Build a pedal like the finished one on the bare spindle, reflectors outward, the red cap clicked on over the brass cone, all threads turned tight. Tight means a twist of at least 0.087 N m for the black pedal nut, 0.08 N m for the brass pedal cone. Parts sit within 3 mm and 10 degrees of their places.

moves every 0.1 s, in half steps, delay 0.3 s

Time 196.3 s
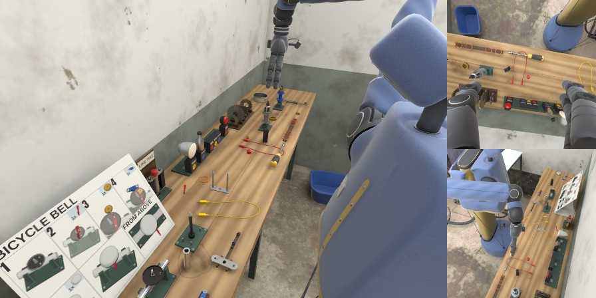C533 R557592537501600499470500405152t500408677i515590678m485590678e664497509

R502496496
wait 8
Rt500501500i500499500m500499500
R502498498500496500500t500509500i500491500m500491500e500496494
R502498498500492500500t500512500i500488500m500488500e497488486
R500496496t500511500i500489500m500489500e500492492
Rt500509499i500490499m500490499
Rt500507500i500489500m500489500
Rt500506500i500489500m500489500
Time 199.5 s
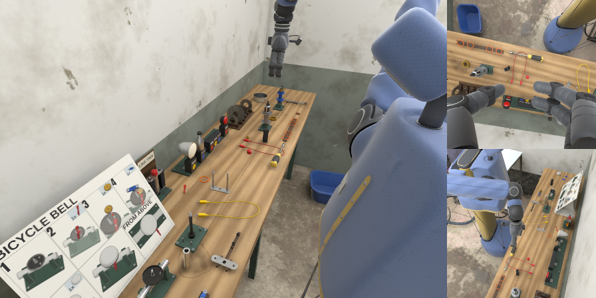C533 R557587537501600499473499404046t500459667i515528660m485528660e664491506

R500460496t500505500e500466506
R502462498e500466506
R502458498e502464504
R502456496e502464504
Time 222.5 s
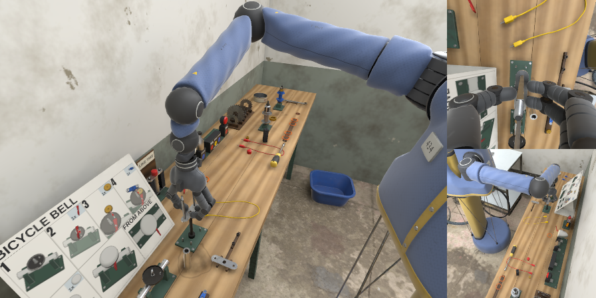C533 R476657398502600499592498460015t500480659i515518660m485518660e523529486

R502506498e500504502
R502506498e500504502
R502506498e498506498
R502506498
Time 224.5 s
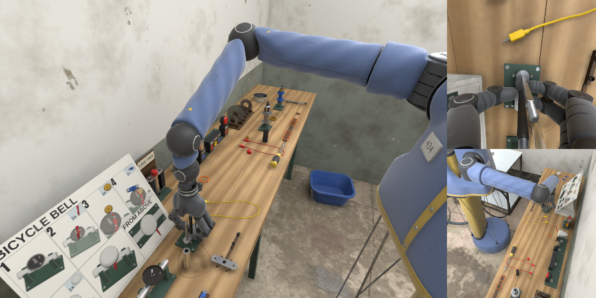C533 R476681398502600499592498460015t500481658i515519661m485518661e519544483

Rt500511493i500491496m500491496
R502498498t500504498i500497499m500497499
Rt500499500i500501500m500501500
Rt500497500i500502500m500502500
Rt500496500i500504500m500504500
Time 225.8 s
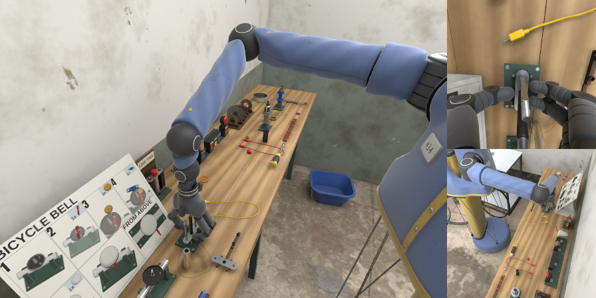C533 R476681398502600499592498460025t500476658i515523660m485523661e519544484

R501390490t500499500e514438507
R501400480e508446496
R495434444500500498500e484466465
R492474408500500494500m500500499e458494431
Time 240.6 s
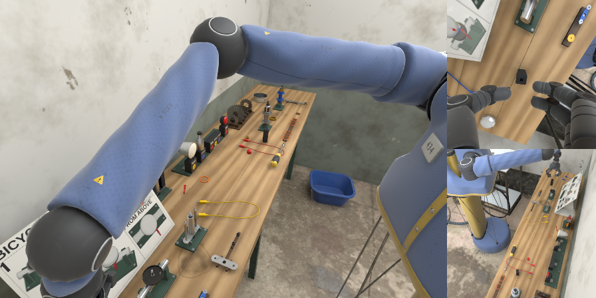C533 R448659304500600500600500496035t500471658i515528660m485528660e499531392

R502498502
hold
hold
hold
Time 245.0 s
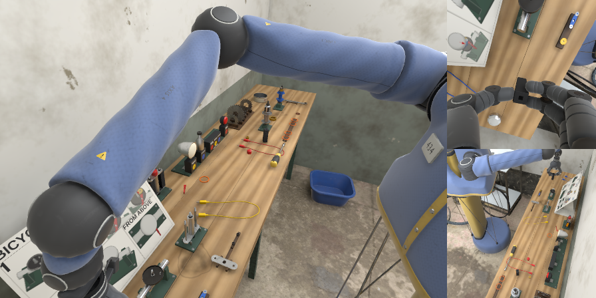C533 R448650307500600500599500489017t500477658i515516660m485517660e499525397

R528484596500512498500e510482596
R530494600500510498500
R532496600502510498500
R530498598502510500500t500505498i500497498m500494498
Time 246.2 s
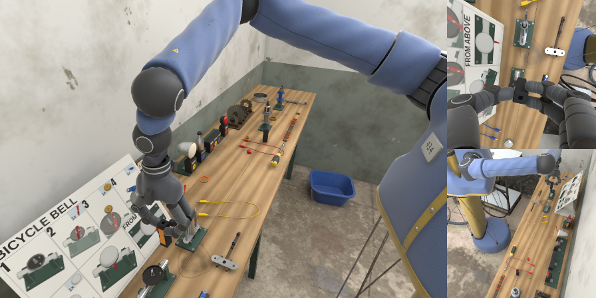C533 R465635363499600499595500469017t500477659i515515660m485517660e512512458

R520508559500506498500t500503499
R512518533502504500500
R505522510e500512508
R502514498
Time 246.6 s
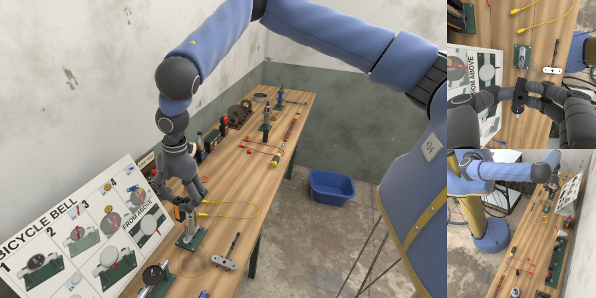C533 R472635386500600499592500462017t500477659i515516660m485517660e521512477

R502502498
hold
hold
hold
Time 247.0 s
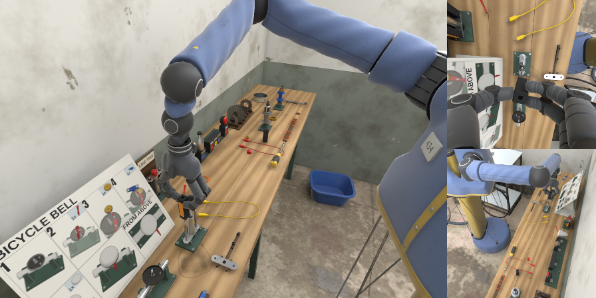C533 R473640391500600500592500460017t500477659i515516660m485517660e523514480

hold
hold
hold
hold
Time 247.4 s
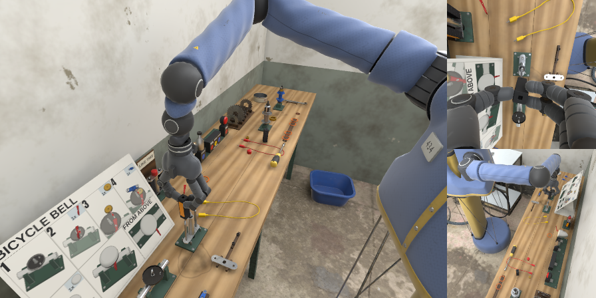C533 R473640392500600500592500460017t500477659i515516660m485517660e523514480

R502498496
hold
R502496496
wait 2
R502502496500494500500
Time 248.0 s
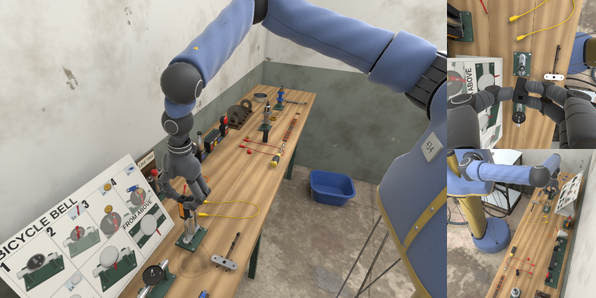C533 R473640391500600500592500460017t500477659i515516660m485517660e523514480

R502506496500488502500
R504508496502484504500
R504508498502484504500
R502504496500488502500
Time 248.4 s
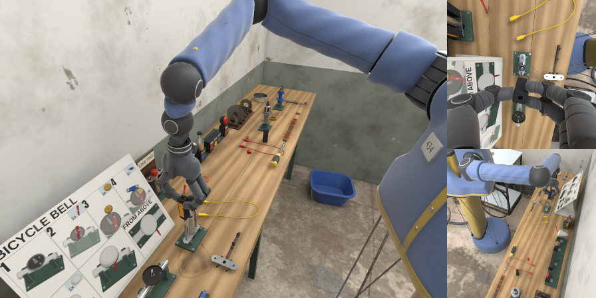C533 R473640391500600500592500462017t500477659i515516660m485517660e522515480

R502502496500492502500
hold
hold
R502498498500500500500
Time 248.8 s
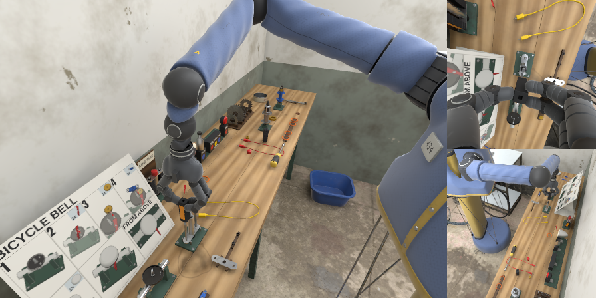C533 R473642391498600501596502472017t500477659i515516660m485517660e522515479

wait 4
R502502498
R500506498
R500508496
R502508496
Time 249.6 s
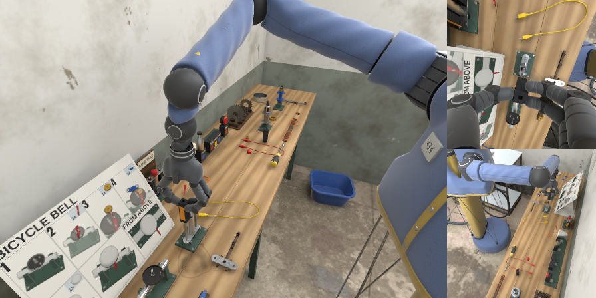C533 R473643391497600501597503474017t500477659i515516660m485517660e522515479

R504508498
R504506498t500504498i500499500
R502506498
R502506498
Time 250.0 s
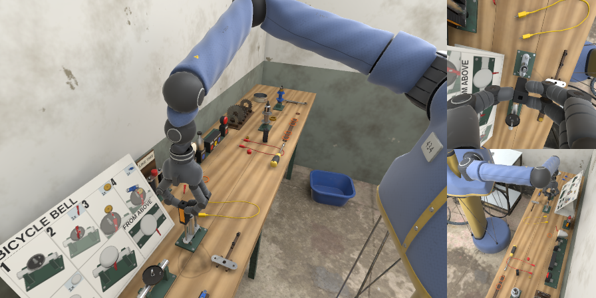C533 R473645391497600501597503474017t500477659i515516660m485517660e521517479

R502508498
R502508498
R502506498
R502506498e498504498
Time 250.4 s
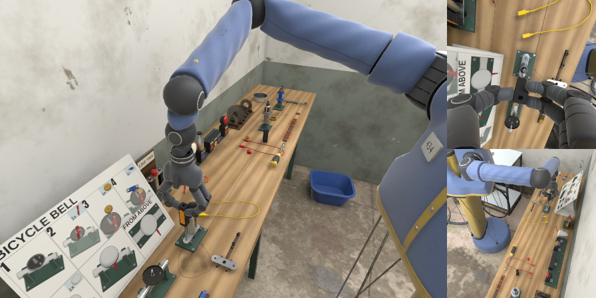C533 R473647391497600501597503474017t500477659i515516660m485517660e521518479

R502508498e498504498
R502506498
hold
hold
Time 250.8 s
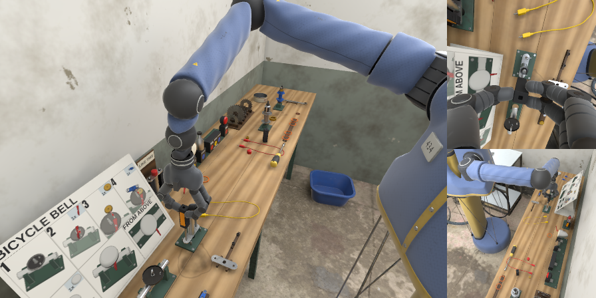C533 R473649391497600501597503474017t500477659i515516660m485517660e520519479

hold
R502522496
R502546496
R502558498
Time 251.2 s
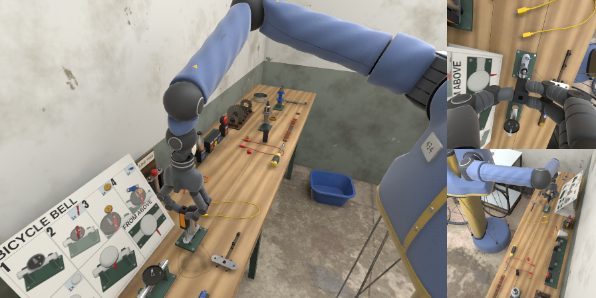C533 R473650391497600501597503474017t500477659i515516660m485517660e520519479

R500556498m500495498
R502544500e492530497
R502530500
R502512498
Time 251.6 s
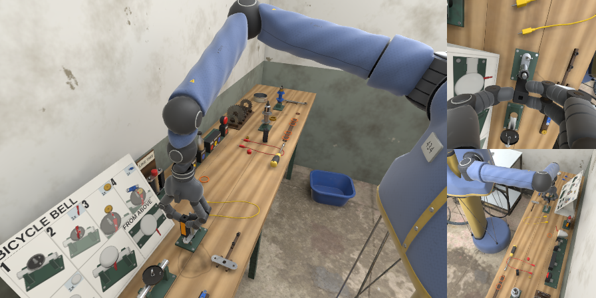C533 R473659391498600501597503474017t500477659i515516660m485517660e518526478

Rm500495497
Rt500505498i500498499m500494497
Ri500497499
Rt500504499m500495498
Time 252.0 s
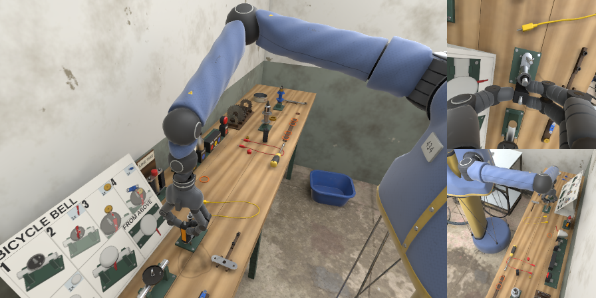C533 R473667391497600501597503474017t500477658i515516660m485517660e517530477

Rt500501500i500499500m500498500
Rt500499500i500501500m500501500
Rt500498500i500503500m500502500
Rt500496500i500504500m500504500
Rt500496500i500505500m500504500
hold
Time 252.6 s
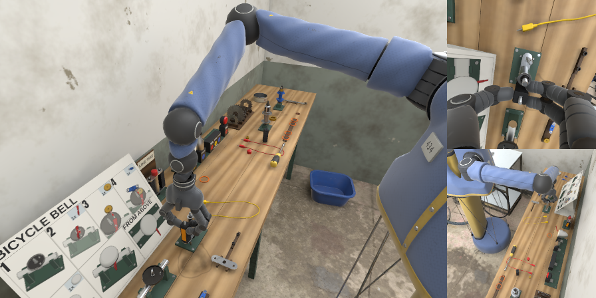C533 R473666391497600501597503474019t500476659i515516660m485518660e517530477

Rt500499500i500504500m500503500
Rt500502500i500503500
hold
R502496498
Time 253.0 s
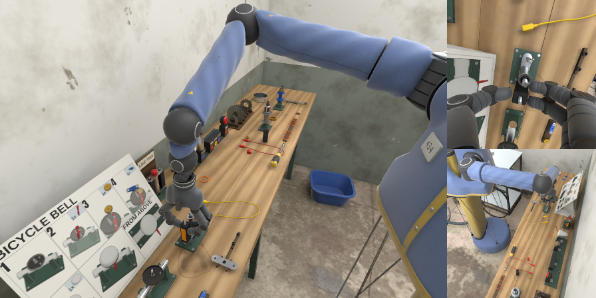C533 R473667391497600501597503474027t500472658i515521660m485522660e517530477

Rt500501500
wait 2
R502476498t500497500i500503500m500504500
R502454498
R502438496i500503500
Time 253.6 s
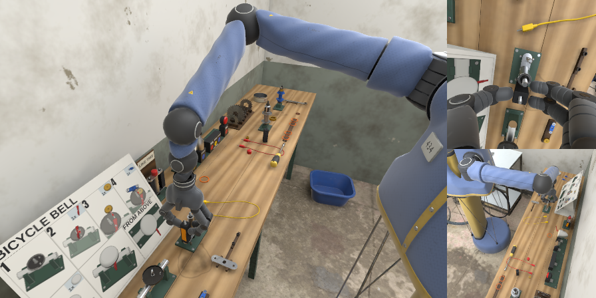C533 R473667391497600501597503474027t500474658i515524660m485523661e517530477

R502434496
R502438498e512462505
R502448498e510466501
R502462498
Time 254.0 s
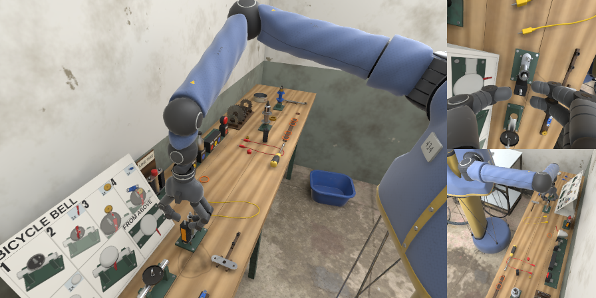C533 R473658391497600500597503474032t500472659i515526660m485527661e519525478

R502472496
R502484498
hold
R502498498
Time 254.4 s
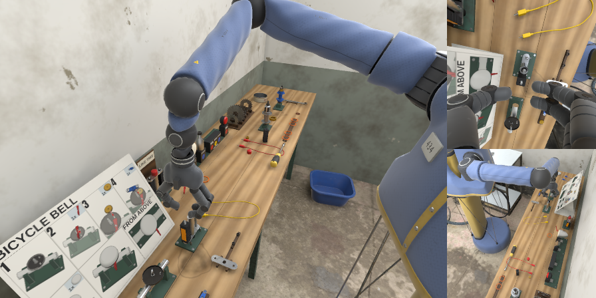C533 R473647391497600500597503474033t500471658i515527660m485527661e521518479

hold
B500500499
B500500490
B500500475
B500500459
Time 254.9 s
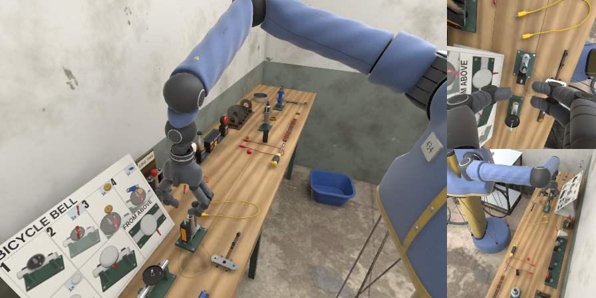C533 R473645391497600501597503474033t500471658i515527660m485527661e521516479

B500500446
B500500439
B500500438
B500500442
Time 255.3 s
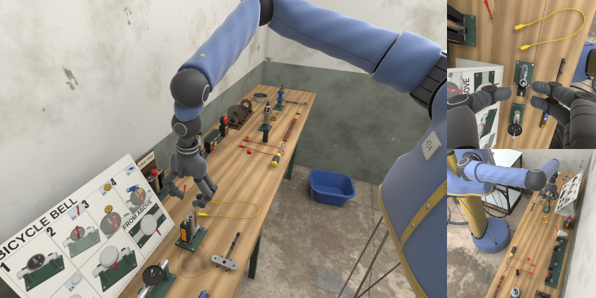C533 R477645403497600501594503467033t500471658i515527660m485527661e532516488

B500500452
B500500466
B500500484
hold
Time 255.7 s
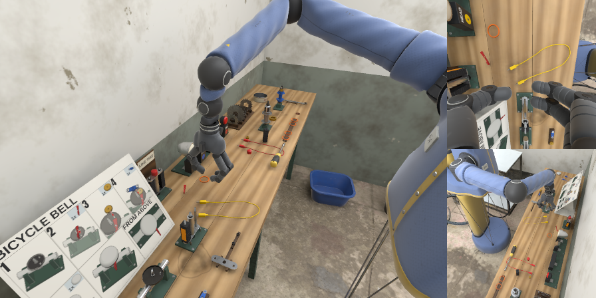C533 R490645434497600501587503450033t500471658i515527660m485527661e560516506

hold
hold
hold
R515496521500506500500t500499500i500501500m500501499
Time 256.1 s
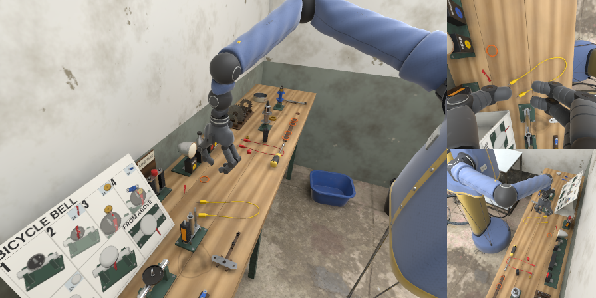C533 R496645443497600501583503445033t500471658i515527660m485527661e570517511

R527498548500512500500
R537498572500516500500
R546498587500520500500e573506554
R548498593500522500500e582506555
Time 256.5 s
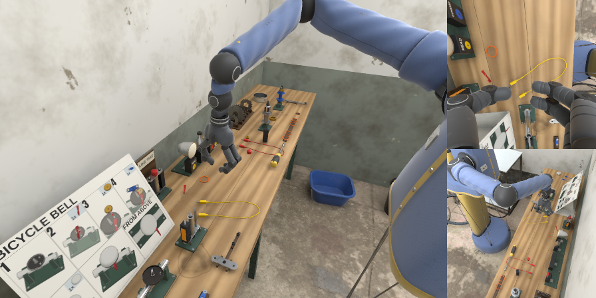C533 R497645445498600502582503443033t500471658i515527660m485527660e571517513

R548496593500524500500e583510551
R548498593500524498500e585510549
R548496593500522498500e583510543
R548496595500522500500e587510541
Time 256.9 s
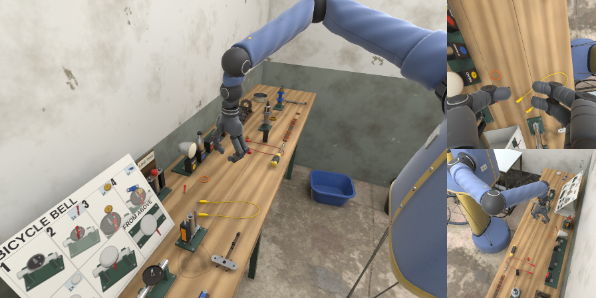C533 R505645461498600501575503433035t500471658i515528660m485528660e587518524

R550498595500522500500e586512537
R550498595500524498500
R550496595502524498500
R548496593502522500500
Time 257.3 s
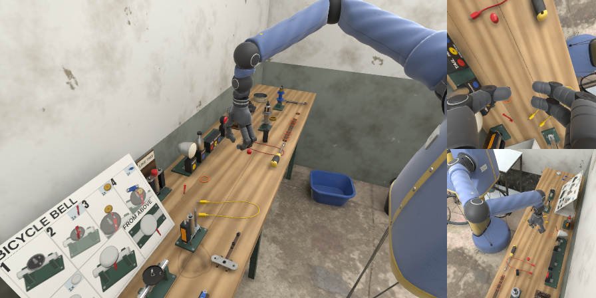C533 R516645482498600501562502421035t500471658i515528660m485528660e607519534

R548498593500522500500e573514519
R550498595500524498500e569510516
R550496593502522498500e567512514
R548496593502522500500e565516512
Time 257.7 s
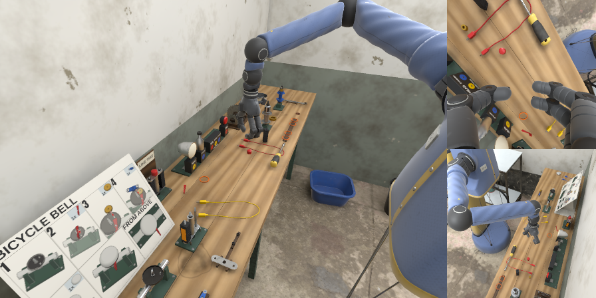C533 R527645505499600500546501411035t500471658i515528660m485528660e626523540

R548496593500522500500e561518510
R550498595500522498500e557518508
R550500595502524498500e553518507
R546506589502524500500e544520505
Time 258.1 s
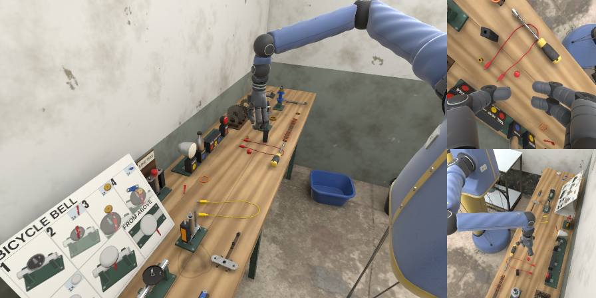C533 R539645529499600500528500404035t500471658i515528660m485528660e642525544

R541516582502522500500e532520504
R529538554502514500500e512522503
R513552523
R504548506
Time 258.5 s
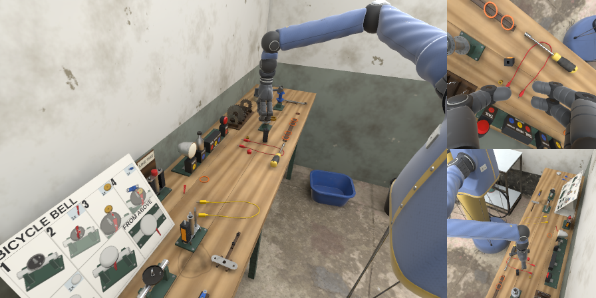C533 R550646551499600499510499401035t500471658i515528660m485528660e655529545

R500534498502500500500
R500516496
R502500496
hold
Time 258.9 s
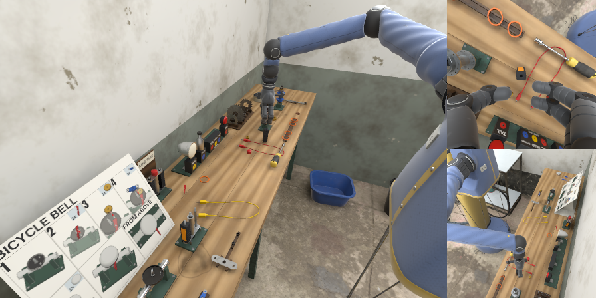C533 R554657559500600500504500400035t500471658i515528660m485528660e656533546

hold
hold
hold
R500496498
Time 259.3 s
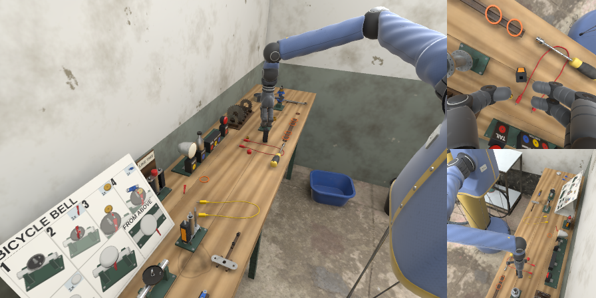C533 R554659559500600500504500400035t500471658i515528660m485528660e656534546

hold
R502496498
hold
hold
